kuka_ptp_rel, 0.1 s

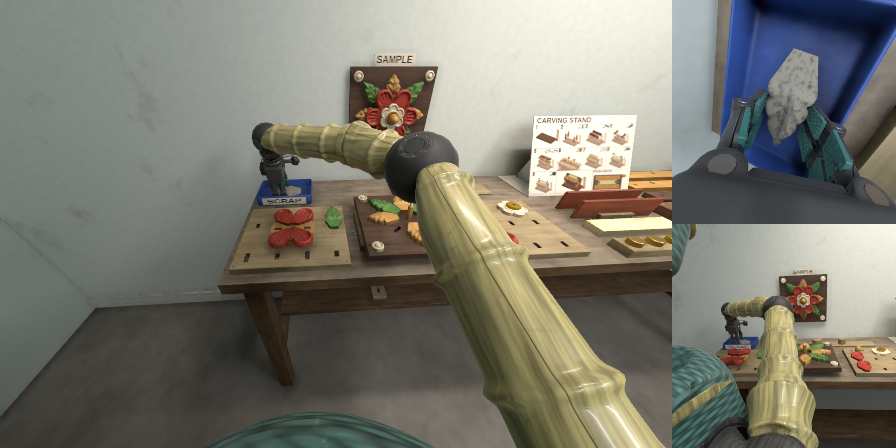R joints 112 -21 70 52 -72 -69 -41, 803 453 -9, 32 12 -94, -87 -34 -34, 52. Torso joints 413. Camera 133 26 405, 76 24 -60, 30 -96 0

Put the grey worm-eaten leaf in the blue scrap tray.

GRIP(67.8)
